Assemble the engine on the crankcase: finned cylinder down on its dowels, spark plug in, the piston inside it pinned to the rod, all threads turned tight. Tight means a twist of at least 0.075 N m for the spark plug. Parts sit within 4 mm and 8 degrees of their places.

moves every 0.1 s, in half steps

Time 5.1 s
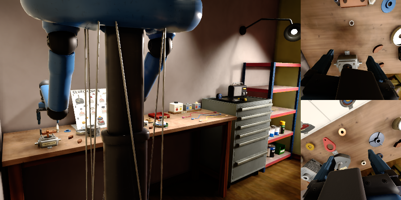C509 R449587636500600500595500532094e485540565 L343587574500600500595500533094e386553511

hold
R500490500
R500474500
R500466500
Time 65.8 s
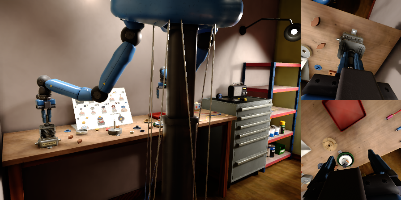C509 R530564702500600500597500522094e558523629 L352579552500600500422500438017e430536548

L500500500500600500500
L499500498501600502500
L499500498501600502500
L500500500500602500500
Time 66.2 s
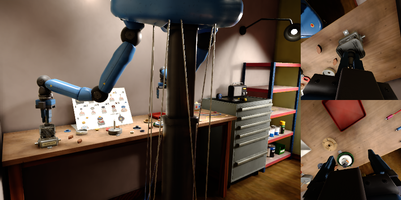C509 R530564702500600500597500522094e558523629 L352579551500600500402500519017e430536548

L500500500500602500500
L500500500501600502500
L500500500501600502500
L500500500500602500500
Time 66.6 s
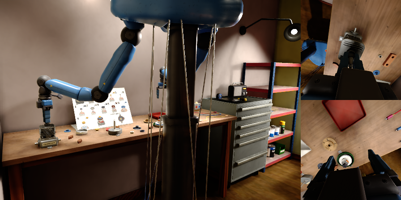C509 R530564702500600500597500522094e558523629 L352579551500600500444500583017e430536548

L500500500500602500500
L500500500500600500500
L500500500500600500500
L500500500500602500500
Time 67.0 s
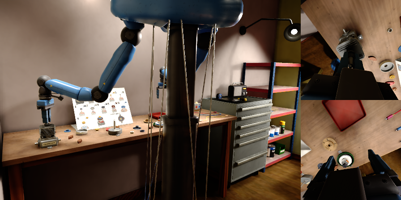C509 R530564702500600500597500522094e558523629 L352579551500600500518500598017e430536548

L500500500500602500500
L500500500500602500500
L500500500500602500500
L500500500500600500500
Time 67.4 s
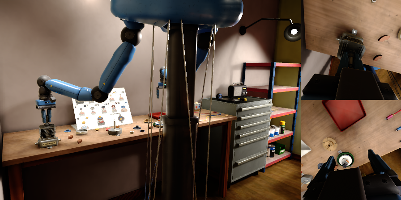C509 R530564702500600500597500522094e558523629 L352579551500600500582500557017e430536548

L500500500500600500500
L500500500500600500500
L500500500500600500500
L500500500500602500500
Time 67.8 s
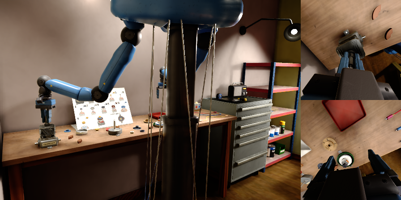C509 R530564702500600500597500522094e558523629 L351579551500600500599500483017e430536548

L500500500500602500500
L500500500500600500500
L500500500500600500500
L500500500500600500500
